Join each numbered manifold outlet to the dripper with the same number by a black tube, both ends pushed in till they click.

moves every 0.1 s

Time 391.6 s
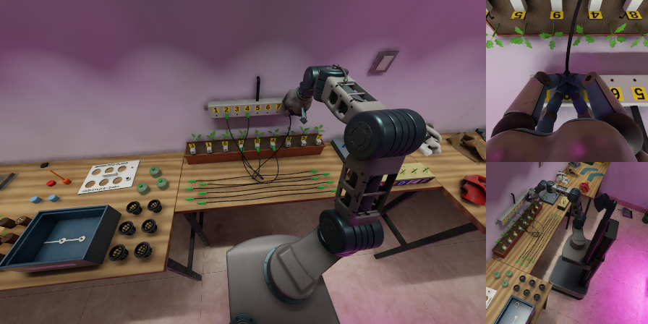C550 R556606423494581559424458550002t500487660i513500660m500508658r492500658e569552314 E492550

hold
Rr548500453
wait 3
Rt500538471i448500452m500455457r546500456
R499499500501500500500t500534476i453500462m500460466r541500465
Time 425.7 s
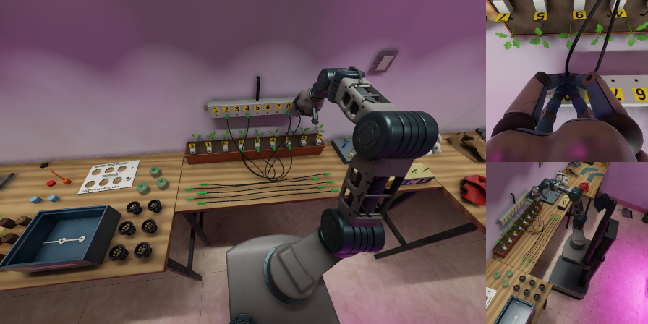C550 R569607424496579561426457551000t500487660i513500660m500506657r491500658e573551313 E492550

R499499509504500500500
R499499511505500501500
R498499512505500501500
R499499511
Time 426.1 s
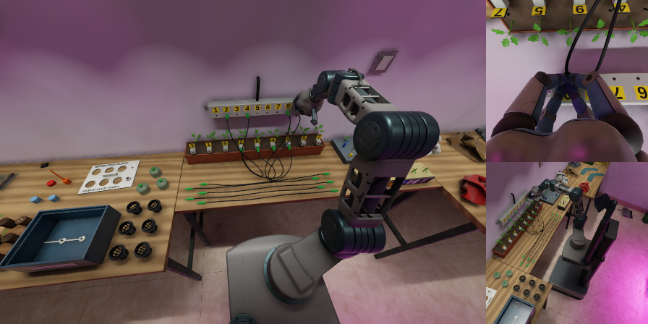C549 R569607426495577564426454550000t500487660i513500660m500506657r491500658e573551313 E492550

R498499514
R498499516
R498499517
R500503502500500500500
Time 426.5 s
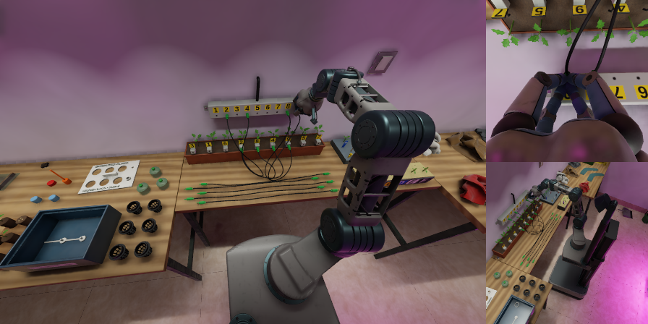C549 R569606426495578562426455550000t500487660i513500660m500506657r491500658e573552315 E492550

hold
hold
hold
hold
R500502503
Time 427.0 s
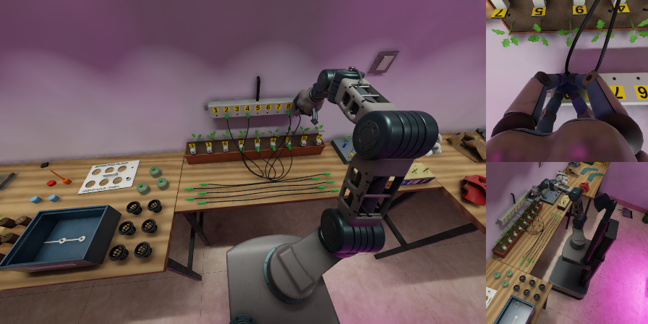C550 R569607425495578562426455550000t500487660i513500660m500506657r491500658e573551313 E492550

R500503503t500542464i444500441m500452446r551500444
R500503501t500527479i460500466m500468471r535500469
R500503500t500502493i491500490m500499493r504500492
Rt500490498i510500497m500517500r486500499
R501501498t500489499i512500498r486500500
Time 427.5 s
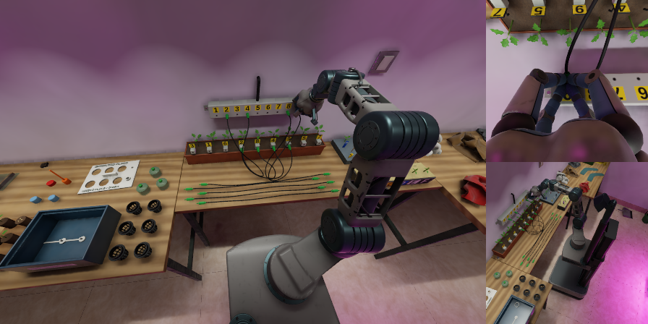C550 R569607425495578563426455550007t500485656i515500657m500510655r488500656e573551312 E492550

R501501496t500488501i512500500
R501497495t500493501i509500501m500509503r492500502
R501489492t500499500i502500501m500506502r494500501
R501485483i499500501r498500501
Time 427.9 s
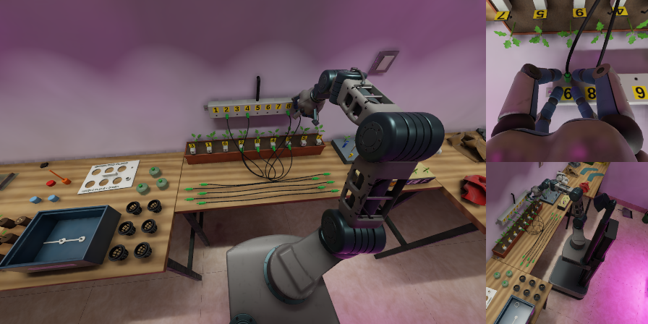C550 R569605423495578563426455550031t500474657i526500657m500524657r476500657e573550310 E492550

R502489470t500502500i497500500m500501500
R503496460i498500500m500499500r501500500
R505501452t500501500
R502505449499499500500
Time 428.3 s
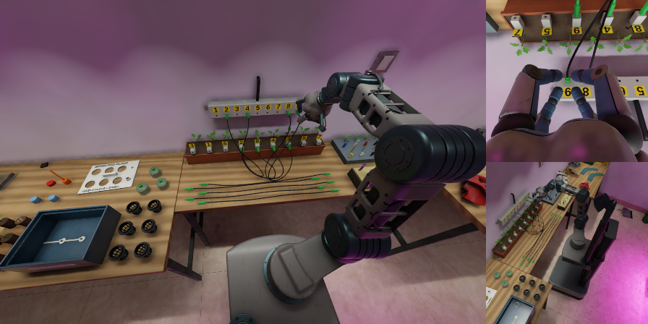C550 R570603407495577563426455550030t500476657i524500657m500524658r475500658e575547294 E492550

R494508450499496500500
R483510456499492500500
R468512467499487500500
R457513478499483500500
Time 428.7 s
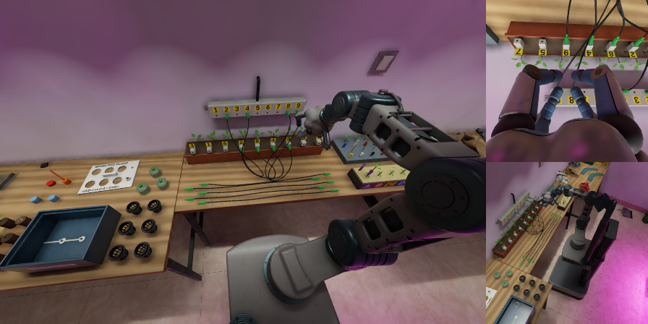C550 R563607388489577562421455541029t500476657i524500657m500524658r475500658e576546277 E492550

R451513485499482500500
R450513488500482500500
R450512489500482500500
R450512489499482501500
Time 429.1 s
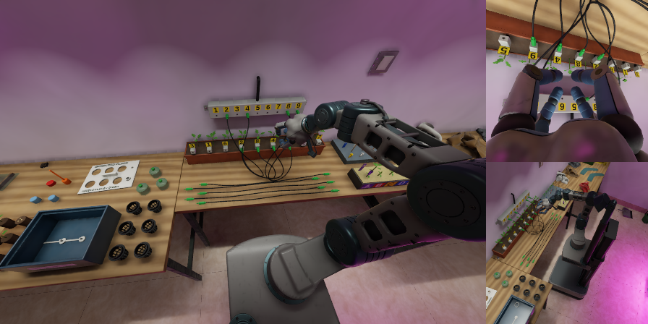C550 R542612382474578557412456520029t500476657i524500657m500524658r475500658e576546277 E492550

R450512488499481501500
R450511488500481500500
R450511489500482500500
R450511489500482500500
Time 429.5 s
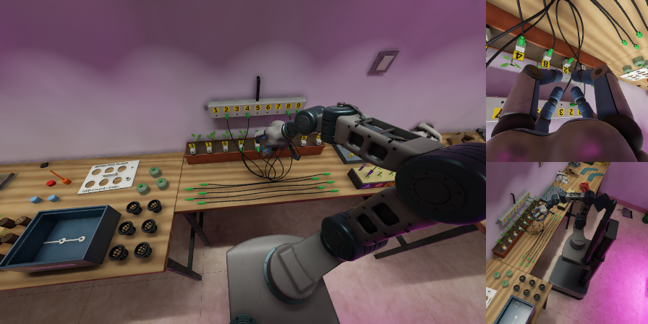C550 R520617377459578548410456495029t500476657i524500657m500524658r475500658e574546284 E492550

R450511489500481500500
R450510489500481501500
R450510489500482501500
R451512489500482500500
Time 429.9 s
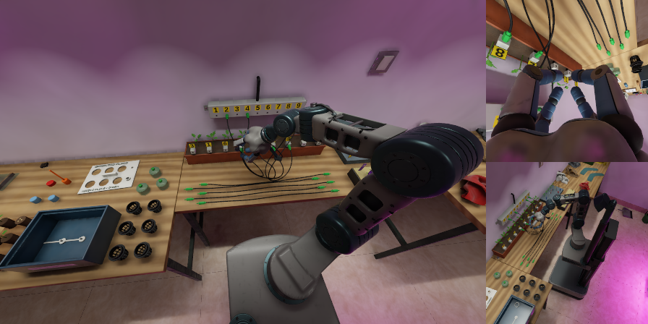C550 R498622372448578535415456471029t500476657i524500657m500524658r475500658e569546294 E492550

R450512490500482500500
R450513491500482501500
R450514492500482501500e475508531
R450514492500482500500e472512532
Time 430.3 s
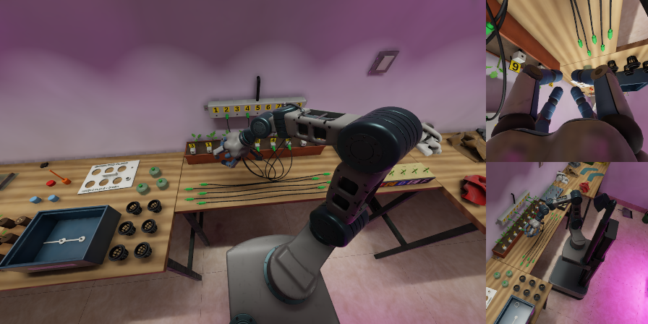C550 R476628368440578519426456450029t500476657i524500657m500524658r475500658e559548307 E492550

R451515492500482500500
R453518494500483501500
R459525495500486501500
R469531496501489501500
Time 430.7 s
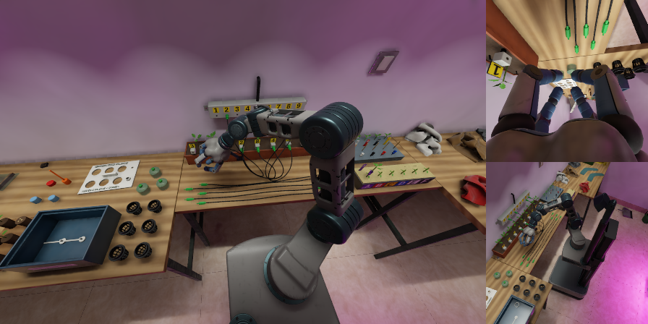C550 R456636364438578504440456433029t500476657i524500657m500524658r475500658e545554321 E492550

R480536497501493501500
R490539499500497500500
R498538500
R501534500
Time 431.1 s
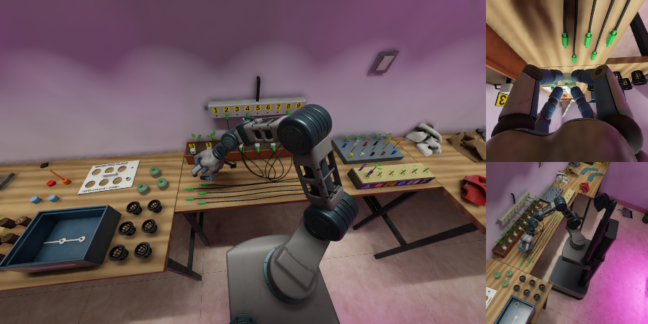C550 R450652364437578499445456429029t500476657i524500657m500524658r475500658e536561328 E492550

R501526500
R501517500
R500508500
R500502500
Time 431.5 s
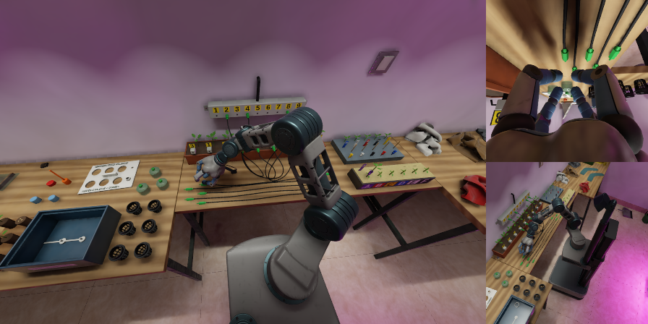C550 R450660364437578500445456429029t500476657i524500657m500524658r475500658e533564331 E492550

R500500500
hold
hold
R501511501
R501522503500499501500
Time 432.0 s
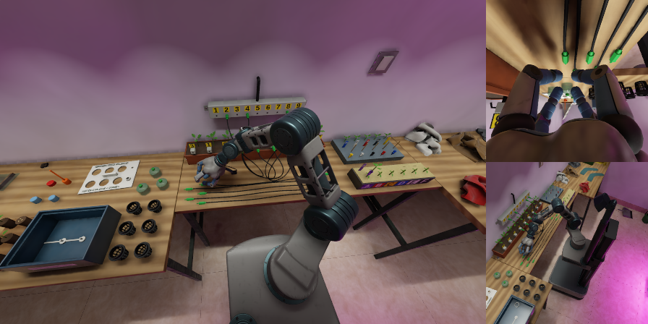C550 R450664364437578500445456429029t500476657i524500657m500524658r475500658e533564332 E492550

R501525503
R500521502
R500515500
R500511500
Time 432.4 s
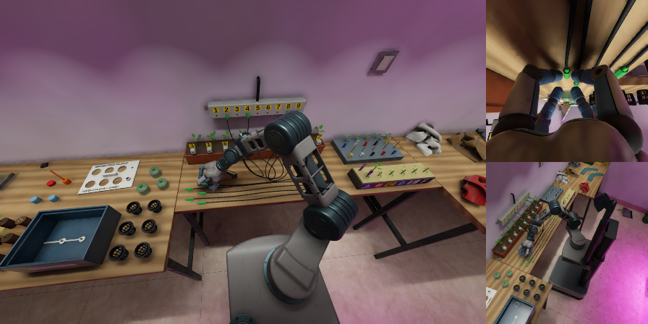C550 R451672365437577499446455428029t500476657i524500657m500524658r475500658e530569336 E492550

hold
hold
R500500500
hold
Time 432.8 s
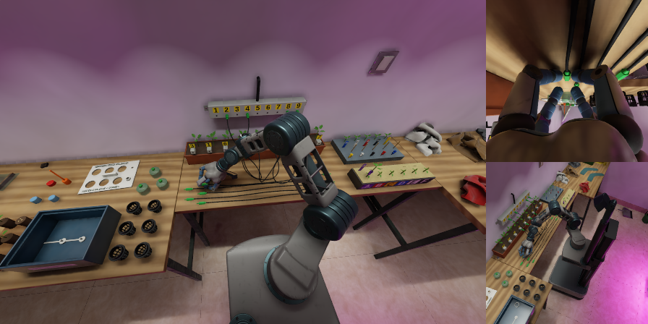C550 R450673365437577499446455429029t500476657i524500657m500524658r475500658e529570336 E492550

hold
hold
hold
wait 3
Rt500504500i495500500m500494500r506500500
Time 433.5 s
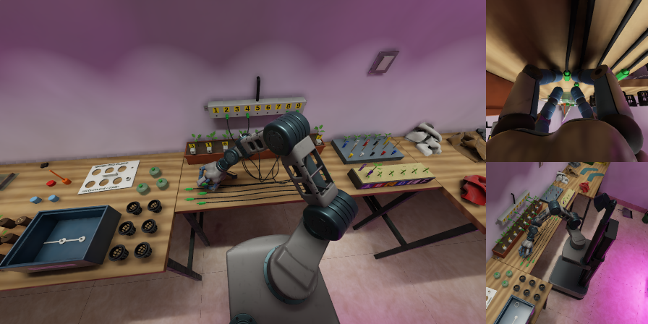C550 R450673365437577499446455429029t500476657i524500657m500524658r475500658e529570336 E492550

hold
Rt500504500i495500500
Rt500504500i495500500m500494500r506500500
Rt500504500i495500500m500494500r506500500
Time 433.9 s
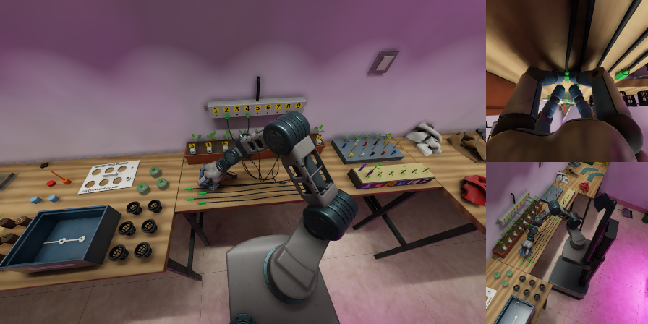C550 R450673365437577499446455429018t500481657i519500657m500518658r482500658e529570336 E492550

Rt500504500i495500500m500494500r506500500
Rt500505500i495500500m500494500r506500500
Rt500505500i494500500m500494500r506500500
Rt500506500i493500500m500494500r506500500
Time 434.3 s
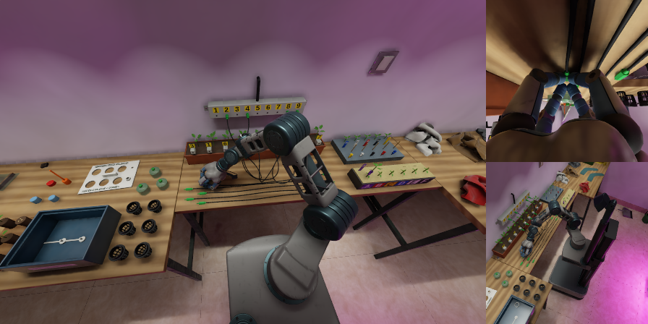C550 R450673365437577499446455429008t500484658i515500659m500511658r488500658e529570336 E492550

Rt500507499i492500499m500494499r507500499
R500501500t500508499i491500498
Rt500509498
Rt500515492i478500487m500480488r520500488
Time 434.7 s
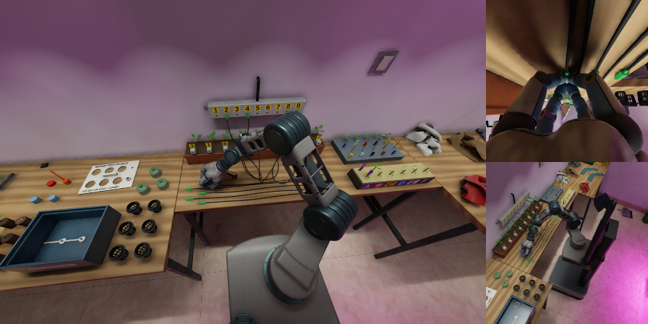C550 R451672365437577500446455429005t500486660i514500661m500510659r489500660e529570336 E492550

Rt500529479i457500466m500459467r541500467
Rt500541464i444500441m500447442r553500442
Rt500542463i444500437m500447439r553500439
Rt500540467i446500443m500450445r551500445
Rt500536472i450500453m500454455r546500455
Rt500531478i456500463m500459465r541500465
Rt500526483i462500471m500465473r535500473
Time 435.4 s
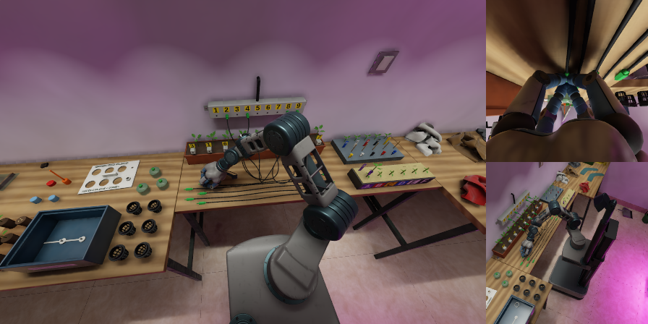C550 R450673365437577499446455429003t500486659i513500660m500508658r492500658e529570336 E492550

R500501500t500524485i466500475m500469477r531500477
Ri466500476
Ri465500475m500468476r533500476
Rt500528481i459500468m500462469r538500469
Rt500532477i454500461m500458463r543500463
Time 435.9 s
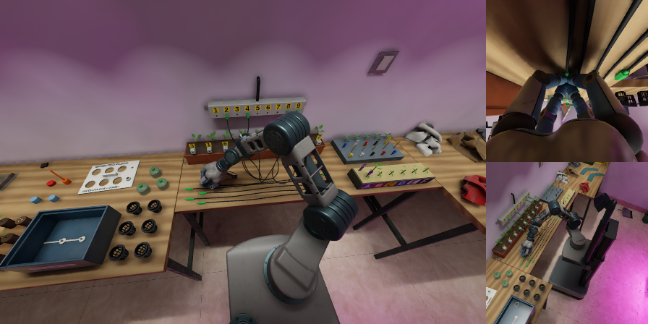C550 R450673365437577499446455429003t500486659i513500660m500508658r491500658e529570337 E492550

Rt500536473i450500454m500454456r547500456
Rt500539469i447500446m500451448r550500448
Rt500542465i445500439m500448441r552500441
Rt500542464i444500438m500448440r552500440
R500497500
R500486500
R500473500500501500500t500540467i446500444m500450446r550500446
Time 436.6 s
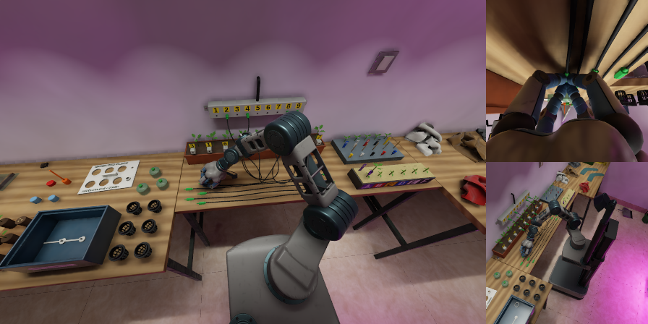C550 R451670365437577499446455429002t500486659i513500659m500507658r492500658e530569335 E492550

R502461500500503500500t500536473i450500454m500454456r546500456
R504457500500506500500t500531478i456500463m500459465r541500465
R508466500499512499500t500527482i460500469m500464471r536500471
R512478501499517499500t500530479i457500464m500460466r540500466
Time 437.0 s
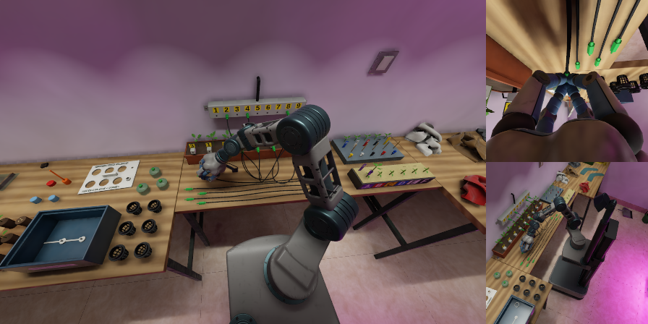C550 R453655365437578506439455435003t500486659i513500659m500508658r492500658e537559327 E492550

R514486501500519499500t500534475i452500457m500456459r544500459
R514488501500520499500t500537471i449500450m500452452r548500452e513490474
R513489501500520499500t500540467i446500443m500449445r551500445
R513489501500519499500t500542464i444500438m500448440r552500440
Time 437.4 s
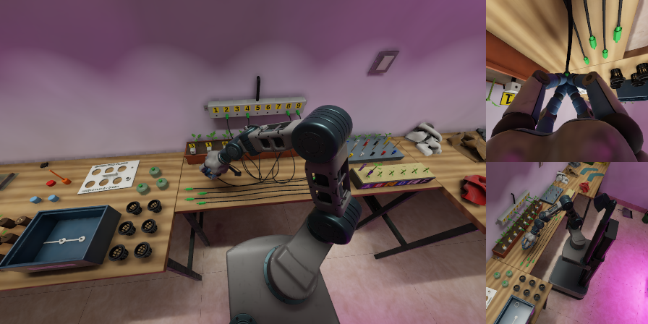C550 R459649366442578523422456455002t500486659i513500659m500507658r492500658e542554317 E492550

R513490502500519499500
R513490503500520499500
R513491503500520499500r552500440
R513492504500520499500
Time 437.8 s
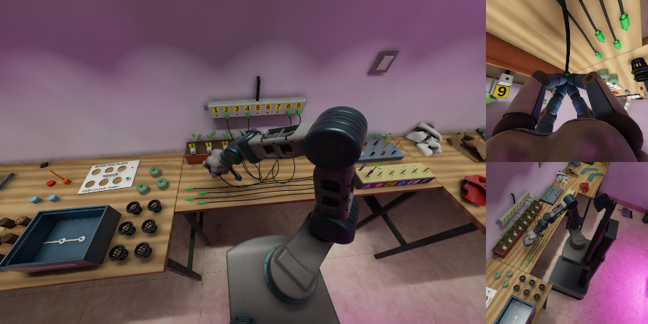C550 R465644367452579538412456480002t500486659i513500659m500507658r492500658e545551310 E492550

R513492505500519499500
R513493505500519499500
R512494505500520500500
R512494506500520500500
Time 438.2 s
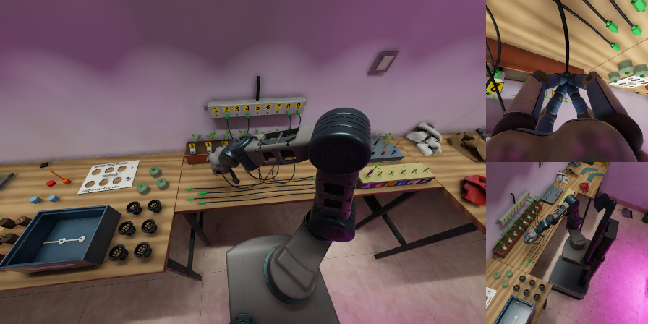C550 R471641370465579550410456506002t500486659i512500659m500507658r492500658e545550307 E492550

R512494507499520499500
R512495507499520499500
R512496508500520499500
R511498510500518499500t500540468i446500444m500450446r550500446
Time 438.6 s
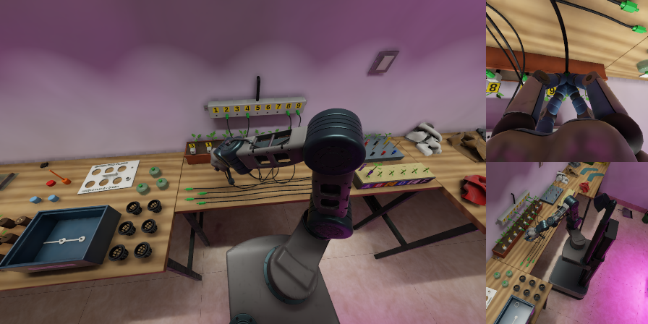C550 R476639373481580557416457532002t500486659i512500659m500507658r492500658e541550307 E492550

R509508519500515499500t500536473i450500454m500454456r546500456
R505517527500512499500t500531478i456500463m500459465r541500465
R501521531t500526483i462500471m500466473r535500473
R498518529500502500500i462500472
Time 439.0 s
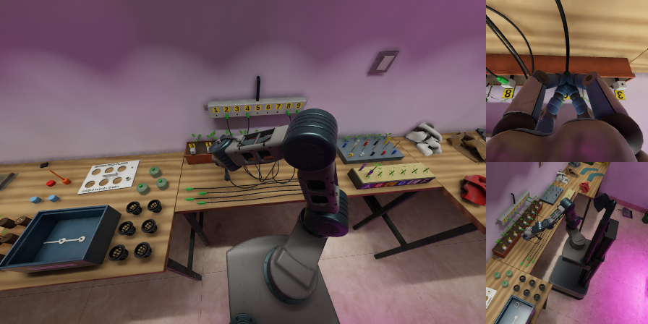C550 R479645383492580559422458547003t500486659i513500659m500508658r492500658e533554312 E492550

R498511525t500530479i457500465m500460466r540500466
R498505518t500534475i453500458m500456459r545500459
R499501509t500536473i450500453m500454455r547500455
R500500502t500531478i456500463m500459464r541500464
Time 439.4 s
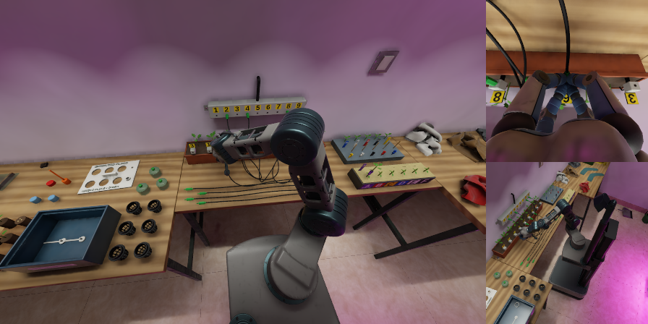C550 R478648391493580559422458547002t500486659i513500659m500508658r492500658e529556317 E492550

Rt500526483i462500472m500465473r535500473
Rt500524485i466500476m500469477r531500477
R500500501
R500499503
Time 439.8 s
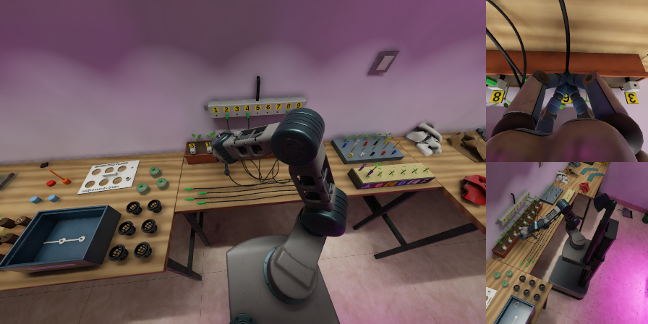C550 R478648391492580559422458547003t500486659i513500659m500508658r491500658e529556317 E492550

R500499504499499501500
R500499504
R500499505
R499500506
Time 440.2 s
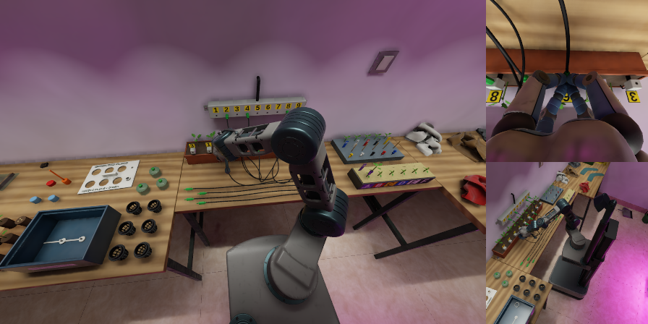C550 R478647393491581559422458546003t500486659i513500659m500508658r491500658e530556318 E492550

R499500506
R500500506
R499499505
R500499506i464500475m500468476r533500476
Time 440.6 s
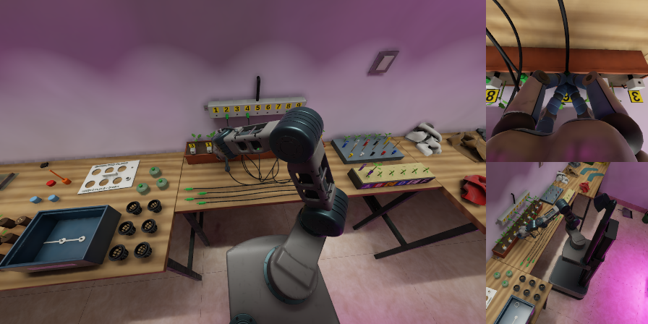C550 R478647395491581558422458546003t500486659i513500660m500508658r491500658e529557320 E492550

R500500508t500529481i459500468m500463469r538500469e500505502
R500500509t500532477i454500461m500458463r543500463
R501500499500500500500t500537472i450500452m500453454r547500454
hold
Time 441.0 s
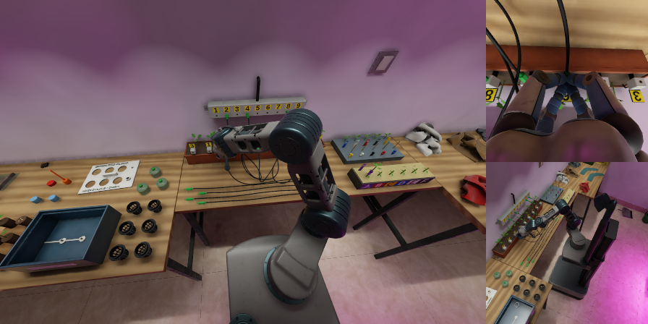C550 R478648396491581558422458547002t500486659i513500659m500508658r492500658e530558320 E492550

hold
hold
hold
hold
Rt500533477i454500460m500458462r543500462
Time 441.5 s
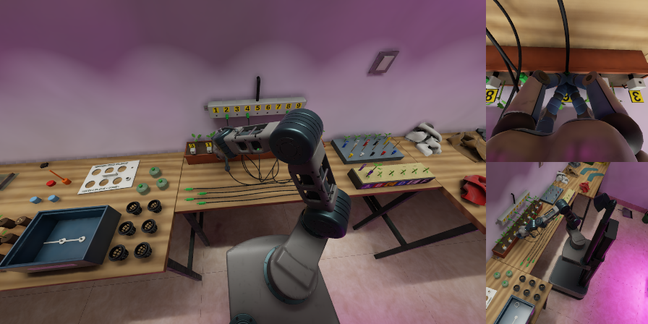C550 R478648396491581558422458546002t500486659i513500659m500508658r492500658e530558319 E492550

Rt500528482i460500469m500464471r537500471
Rt500524485i466500476m500469477r531500477
R501499500501501500500
R501500502502501500500
R500500504503500500500
